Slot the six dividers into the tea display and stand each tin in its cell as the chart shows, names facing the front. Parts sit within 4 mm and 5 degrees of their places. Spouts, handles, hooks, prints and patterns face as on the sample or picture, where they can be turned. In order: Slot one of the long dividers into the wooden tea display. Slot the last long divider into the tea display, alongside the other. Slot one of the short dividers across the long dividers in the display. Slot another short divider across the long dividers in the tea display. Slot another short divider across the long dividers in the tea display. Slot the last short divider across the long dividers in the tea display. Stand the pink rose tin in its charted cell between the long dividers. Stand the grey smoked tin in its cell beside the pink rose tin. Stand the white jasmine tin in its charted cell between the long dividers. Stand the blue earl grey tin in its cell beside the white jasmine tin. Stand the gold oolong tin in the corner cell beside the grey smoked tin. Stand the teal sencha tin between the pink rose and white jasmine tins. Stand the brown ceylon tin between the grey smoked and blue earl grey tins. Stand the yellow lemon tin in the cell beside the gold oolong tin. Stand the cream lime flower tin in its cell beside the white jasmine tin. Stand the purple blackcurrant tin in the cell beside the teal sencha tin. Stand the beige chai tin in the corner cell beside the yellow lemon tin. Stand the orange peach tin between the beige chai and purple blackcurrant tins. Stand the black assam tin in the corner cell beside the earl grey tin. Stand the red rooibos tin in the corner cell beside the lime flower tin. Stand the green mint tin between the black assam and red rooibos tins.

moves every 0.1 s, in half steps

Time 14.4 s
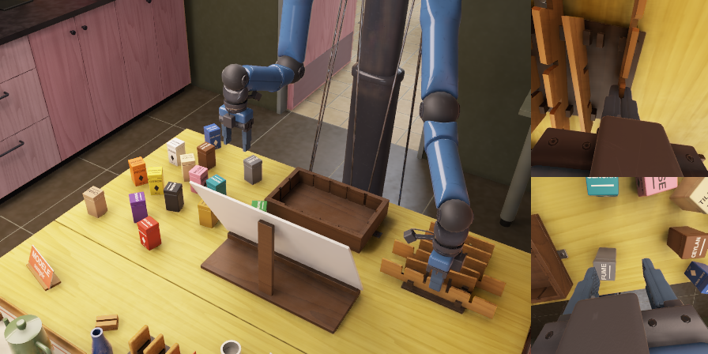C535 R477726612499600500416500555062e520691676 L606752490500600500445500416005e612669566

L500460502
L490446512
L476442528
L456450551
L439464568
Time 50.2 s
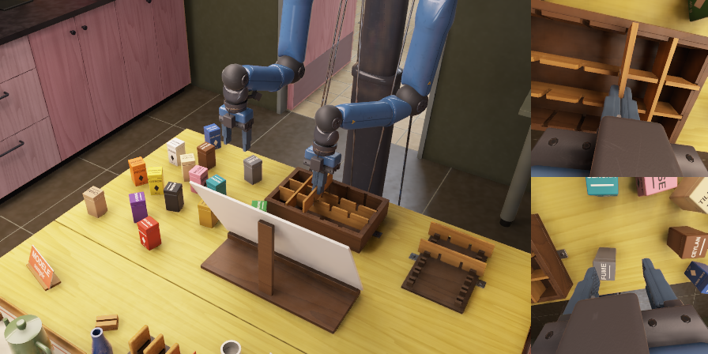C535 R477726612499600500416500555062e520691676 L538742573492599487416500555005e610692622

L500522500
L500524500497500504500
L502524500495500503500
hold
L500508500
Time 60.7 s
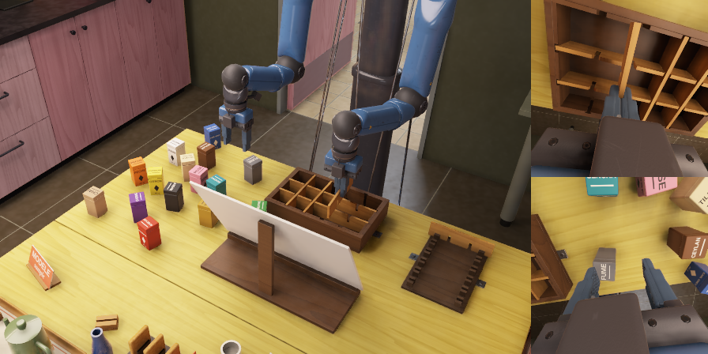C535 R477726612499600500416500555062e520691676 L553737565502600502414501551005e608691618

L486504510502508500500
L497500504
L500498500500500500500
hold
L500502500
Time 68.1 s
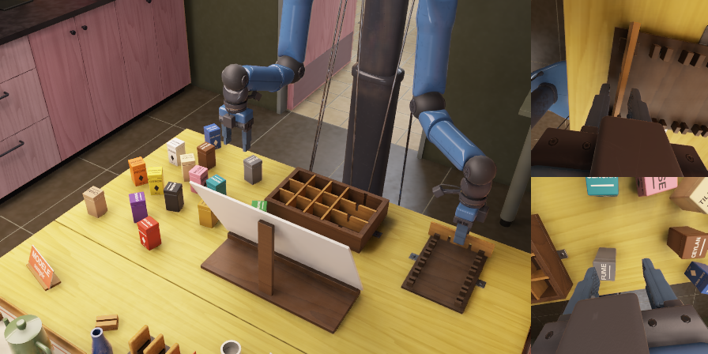C535 R477726612499600500416500555062e520691676 L634753534500600500445500416028e620691613

hold
hold
hold
hold
L500496500
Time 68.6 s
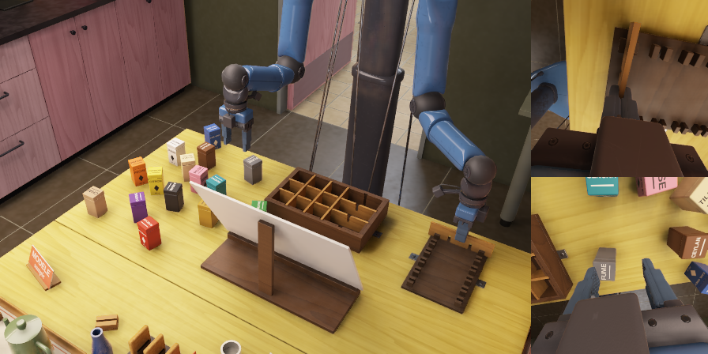C535 R477726612499600500416500555062e520691676 L634752534500600500445500416005e620691613

L500480500
L498462500500502500500
L489450504500514500500
L476448508500528500500
L463456513502536500500
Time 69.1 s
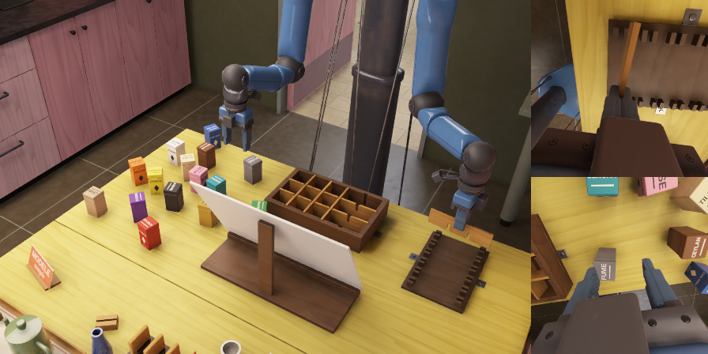C535 R477726612499600500416500555062e520691676 L631741535501600500434500425005e619691614

L450468515502536502500
L444478518502536502500
L441486520502536500500
L441490520500536500500
L439494519500534502500
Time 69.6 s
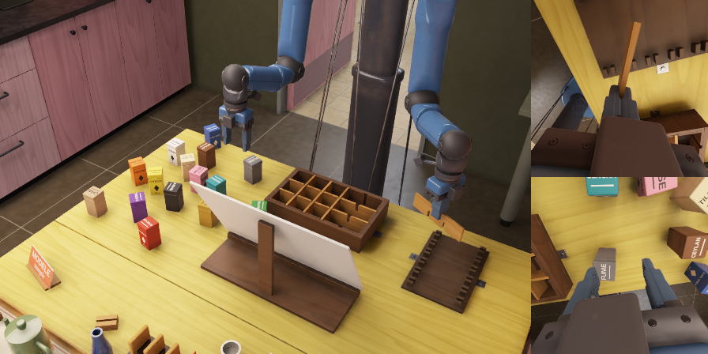C535 R477726612499600500416500555062e520691676 L617737540500600500414501449005e617692618

L439496519502534502500
L439498519502536500500
L439498521502536500500
L439500521502536502500
L439500519502536502500
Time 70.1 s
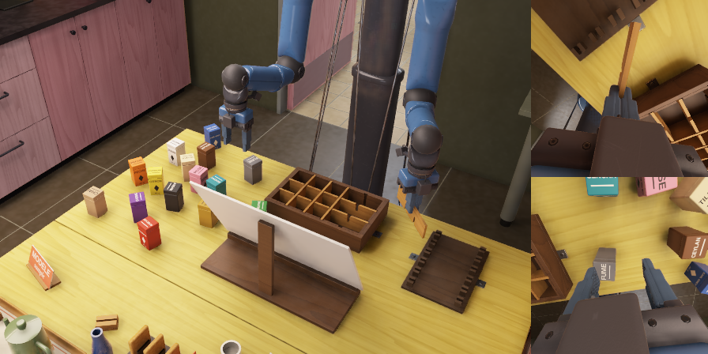C535 R477726612499600500416500555062e520691676 L598736546500600502401500484005e616692622

L439500519500536502500
L439498519500534500500
L439498519502534500500
L439500519502536500500
L439500519502536500500
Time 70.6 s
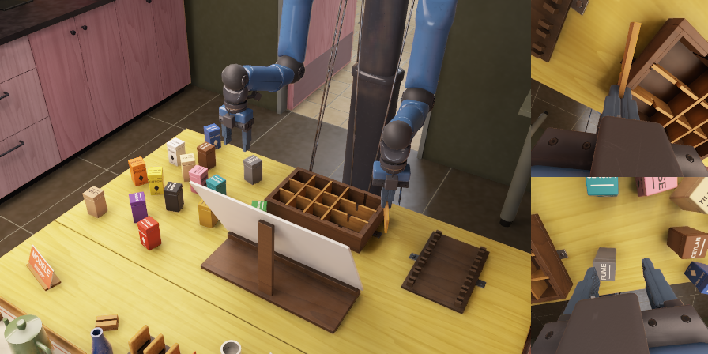C535 R477726612499600500416500555062e520691676 L582736552501600502402501518005e615692622

L439500519502536502500
L439500519502534502500
L439500519500534500500
L444498518500534500500
L454502516502528500500
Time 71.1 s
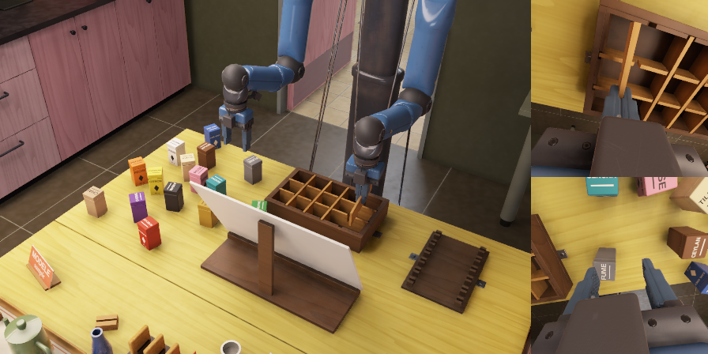C535 R477726612499600500416500555062e520691676 L566736557502600503413500549005e612692619

L468506510502520500500
L483504505
hold
hold
hold
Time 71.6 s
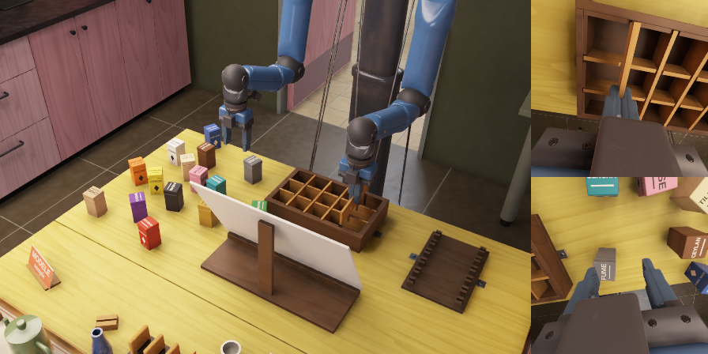C535 R477726612499600500416500555062e520691676 L563737558502600503416500554005e610692618

L502500500500502500500
hold
L500508500
L500516500
L500516500
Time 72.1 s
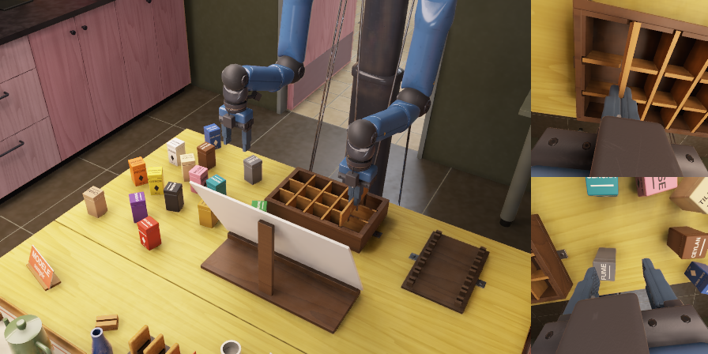C535 R477726612499600500416500555062e520691676 L563740558502600503416500555005e611692619

L500510498
L498510498
L498512500
L500520502498500502500
L502528502495500503500
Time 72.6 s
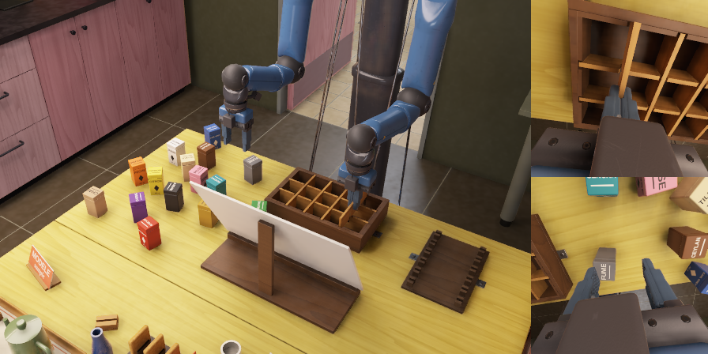C535 R477726612499600500416500555062e520691676 L563744558501600502416500555005e611692619

L504536503495500503500
L504536503
L502532500498500500500
L502526500
L502518500
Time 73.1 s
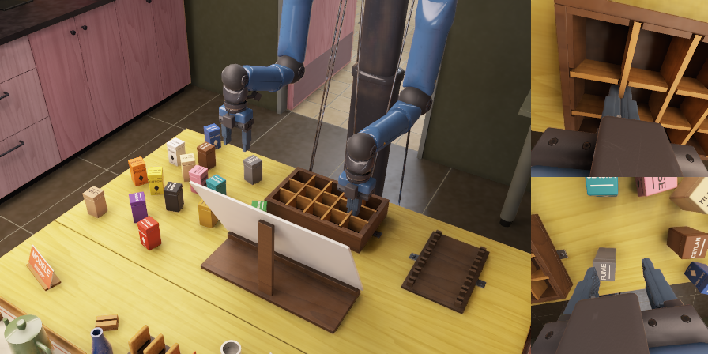C535 R477726612499600500416500555062e520691676 L563751558500600499416500555005e613692621

L502510500500500500513
hold
L502502500
hold
hold
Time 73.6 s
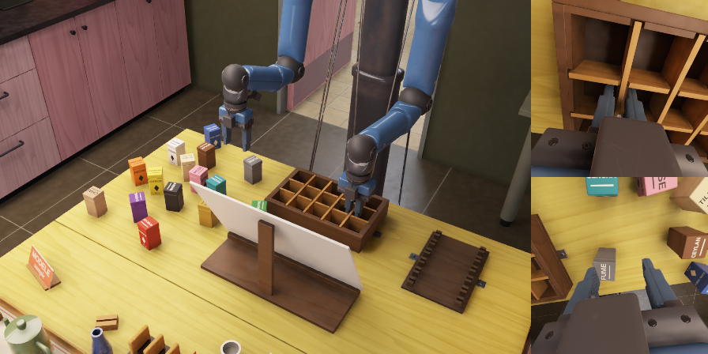C535 R477726612499600500416500555062e520691676 L563752558500600500416500555018e613692621

L500498500
hold
hold
hold
R487504495 L500488500
R472508489500498500500 L500474500
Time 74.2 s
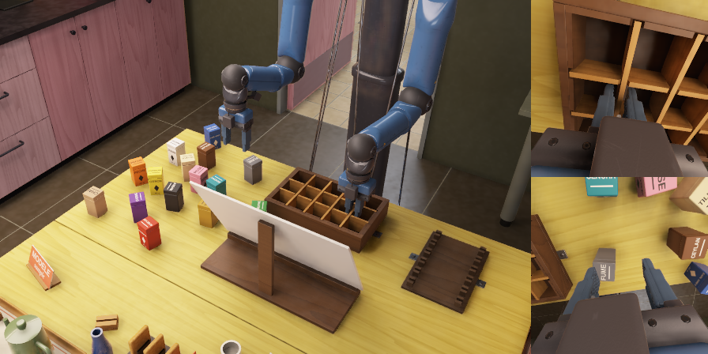C535 R476727612499600500416500555062e519691675 L563751558500600499416500555018e613692621

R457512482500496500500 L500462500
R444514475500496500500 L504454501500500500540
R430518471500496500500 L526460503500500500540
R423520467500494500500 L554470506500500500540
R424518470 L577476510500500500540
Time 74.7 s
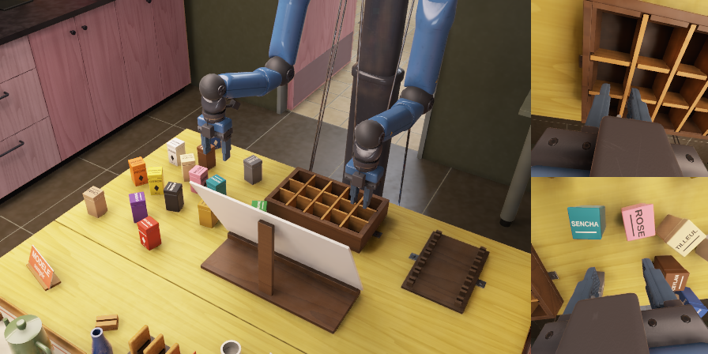C535 R460731605500600500414500551062e510688665 L569740559500600499416500555034e615692624

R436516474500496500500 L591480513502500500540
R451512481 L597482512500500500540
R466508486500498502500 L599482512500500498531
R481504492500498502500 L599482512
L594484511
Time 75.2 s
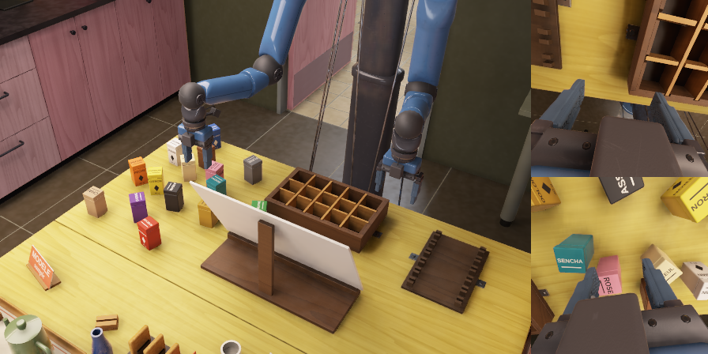C535 R447735600500600500413500549062e501684658 L595735562499600500416499555094e620692636

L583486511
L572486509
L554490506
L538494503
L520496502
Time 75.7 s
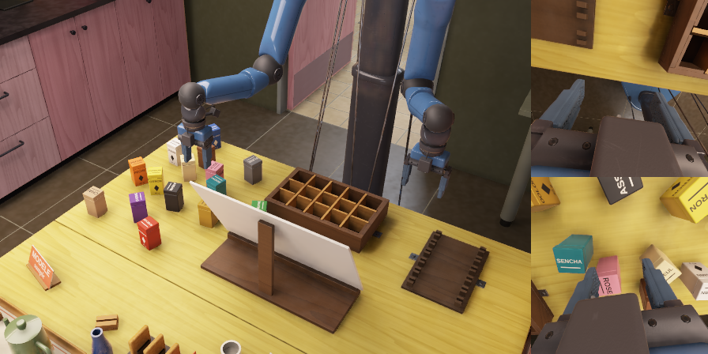C535 R447735600500600500413500549062e501684658 L612732564499600500416500555094e618691641

hold
hold
R515506507
R530512516 L502500498
R541516520
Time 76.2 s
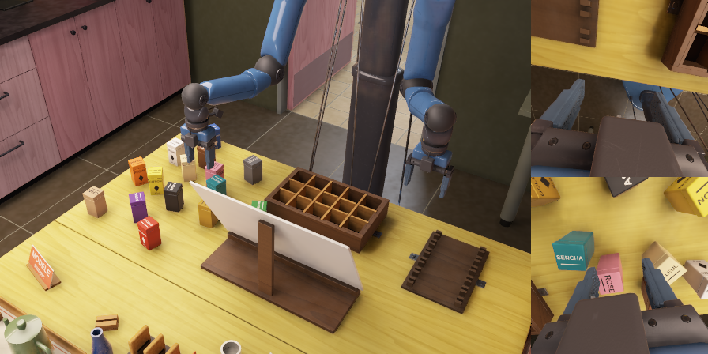C535 R450736602500600500413500549062e504686661 L613732564500600500416500555094e618691641

R545518523
R539518519500498500500
R528516515
R515518507
R506524503
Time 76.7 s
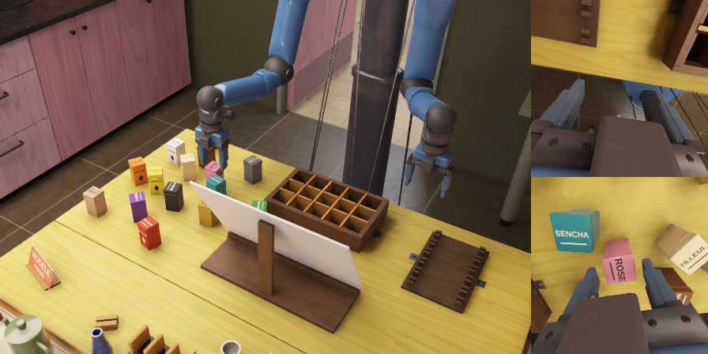C535 R459741606500600500412500548062e511689667 L613732564500600500416500555094e618691641

R500522500
R500518500
R500510500
hold
hold
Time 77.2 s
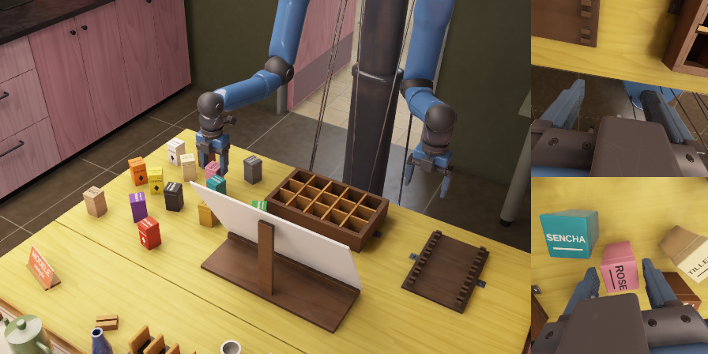C535 R459745606500600500412500548062e511689667 L613732564500600500416500555094e618691641

R500498500500500500460
R500498500500500500460
R500498500500500500460
R500500500
hold
R500500500500500500460
R500500500500500500490
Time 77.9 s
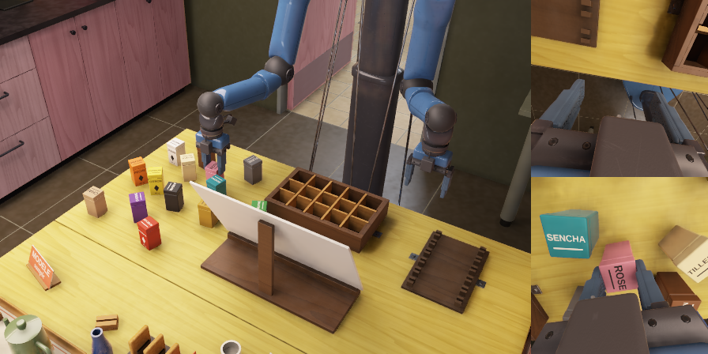C535 R459745606500600500412500548043e511689667 L613732564500600500416500555094e618691641

R500500500500500500490
R500496500500500500490
R500482500500494500500
R504464499500488500500
R515450495500478500500
R528440491500470500500
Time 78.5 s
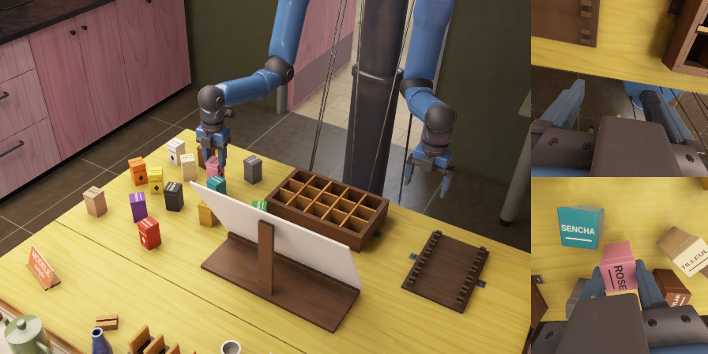C535 R460740606500600500409500542043e511689667 L613732563500600500416500555094e618691641

R541442485500466500500
R555452480500464500500
R563462477500462500500
R568470476500462498500
R571478477500464500500
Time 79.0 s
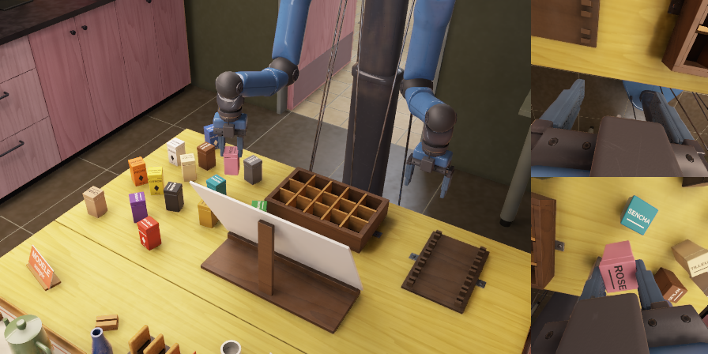C535 R475726600500600500400500506043e515689666 L613732563500600500416500555094e618691641

R571482477498464502500
R571484479496464501500
R573488477494464501500
R573492477496464501500
R572492475498464500500
